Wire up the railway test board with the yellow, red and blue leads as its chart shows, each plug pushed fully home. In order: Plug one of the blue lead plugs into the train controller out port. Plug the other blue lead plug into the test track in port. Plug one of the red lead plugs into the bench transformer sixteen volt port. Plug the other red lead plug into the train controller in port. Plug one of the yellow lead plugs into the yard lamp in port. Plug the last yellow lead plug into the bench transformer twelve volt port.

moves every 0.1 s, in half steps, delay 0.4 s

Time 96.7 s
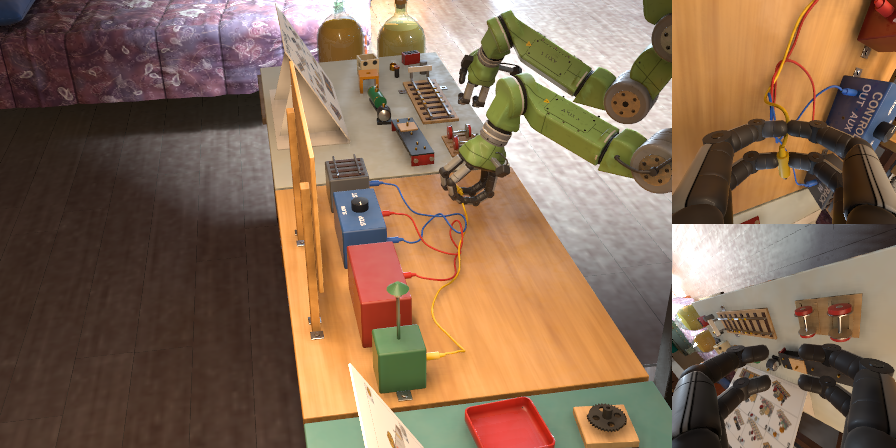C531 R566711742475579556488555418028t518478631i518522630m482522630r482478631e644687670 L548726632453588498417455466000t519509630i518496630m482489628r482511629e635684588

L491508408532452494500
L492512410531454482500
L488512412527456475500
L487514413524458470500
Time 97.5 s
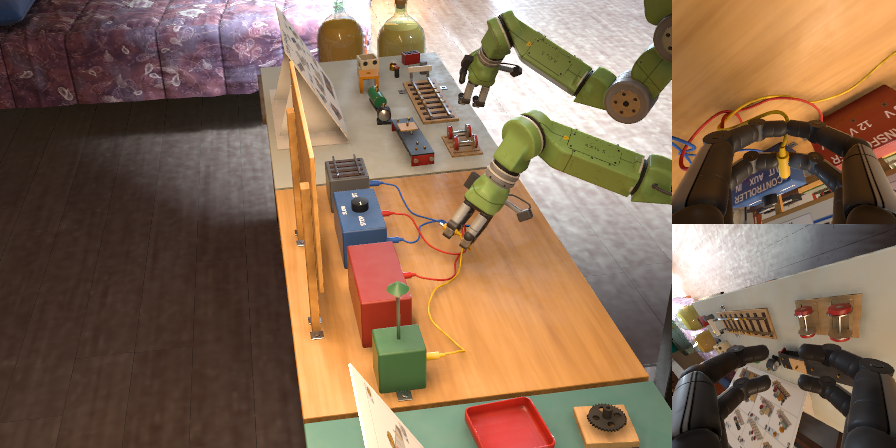C531 R566711742475579557488555418028t518478631i518522630m482522630r482478631e644687670 L544728595452588497463476410000t519508631i518496630m482489628r482511629e647688575

L466534441507468462500
L464530459504474469500
L470522476501484480500i500525479
L482512490501492490500
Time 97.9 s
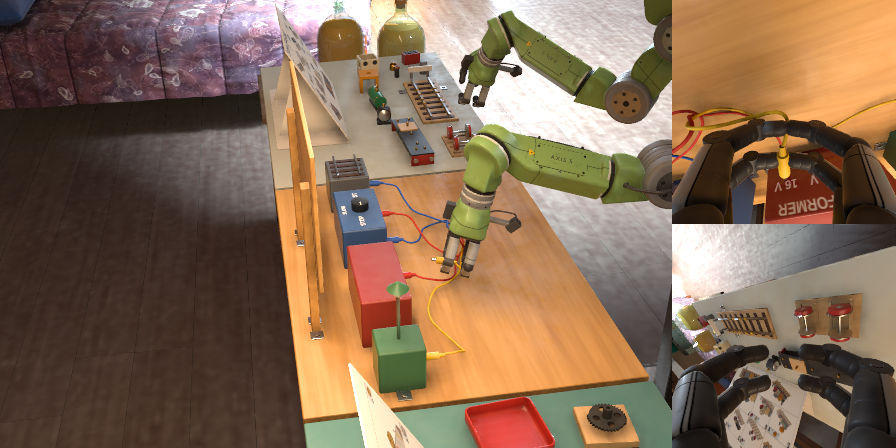C531 R566711742475579557488555418028t518478631i518522630m482522630r482478631e644687670 L540734578479598499486496401000t519508630i518496630m482489628r482511629e632684575

L491506497
Lr500476483
L499502498
hold
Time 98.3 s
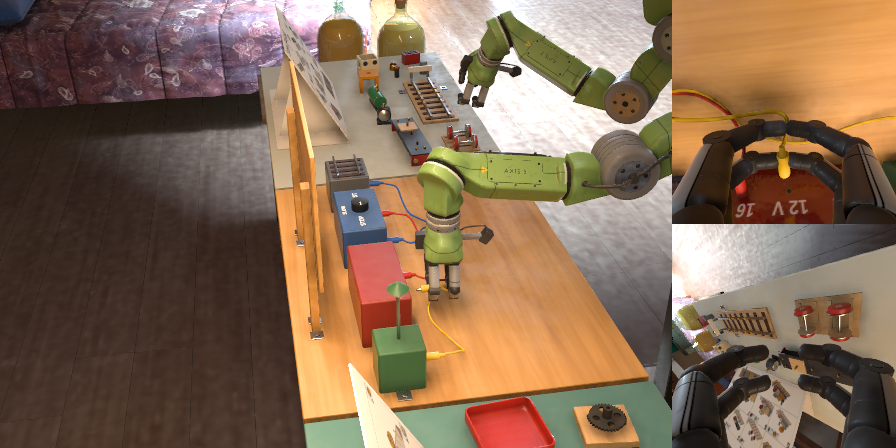C531 R566711742476579557488555418028t518478631i518522630m482522630r482478631e644687669 L533740570500600500502500400000t519508630i518496630m482489628r482511629e612676572

hold
hold
L503498501
hold
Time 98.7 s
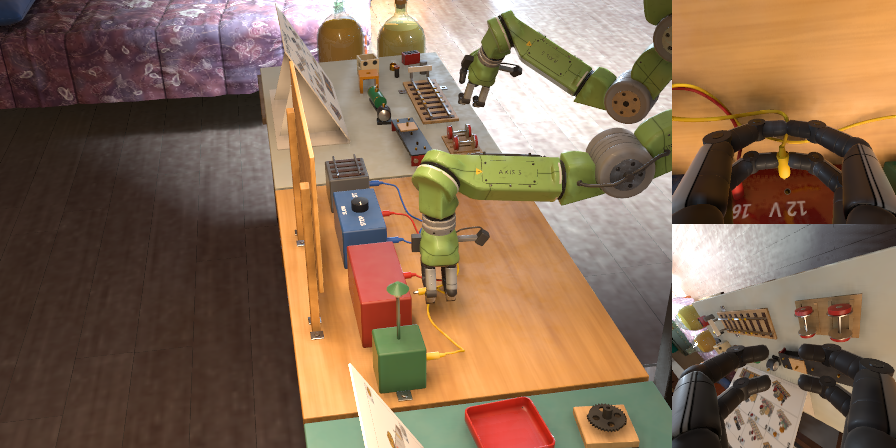C531 R566711742475579557488555418028t518478631i518522630m482522630r482478631e644687669 L532740570500600500503500400000t519508630i518496630m482489628r482511629e609676572

L500498500500498500500
L492498498500496500500
L486498497500494500500
L483498496
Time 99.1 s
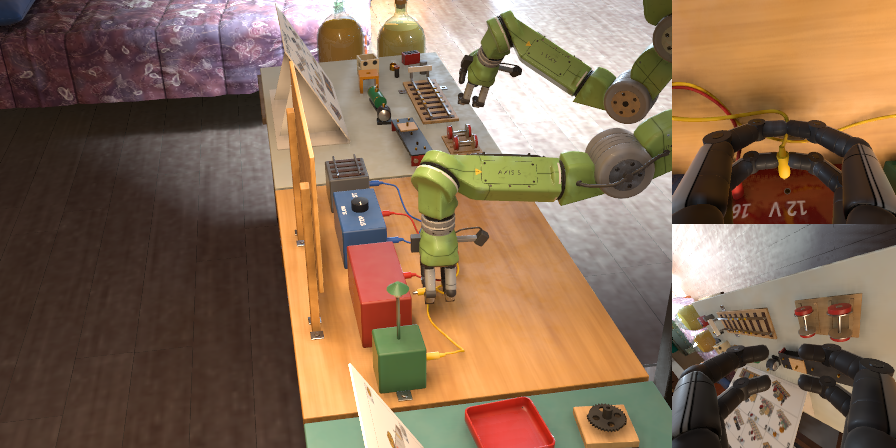C531 R566711742476579557488555418028t518478631i518522630m482522630r482478631e644687669 L532740570500600500503500400000t519508630i518496630m482489628r482511629e609676572

L484498498
L486498497
L491498497
L491498497
